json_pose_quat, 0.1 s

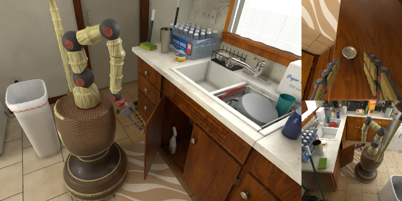R 320 -217 620, 47 -41 -78, 67 75 0, 56. Camera -130 -1106 1528, 41 71 -57, 87 -49 3
{"arm": {"position": [0.320, -0.217, 0.620], "rotation": [0.309, 0.337, 0.882, -0.117], "gripper": 0.056}}

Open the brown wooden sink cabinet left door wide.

{"arm": {"position": [0.320, -0.203, 0.651], "rotation": [0.301, 0.273, 0.910, -0.088]}}
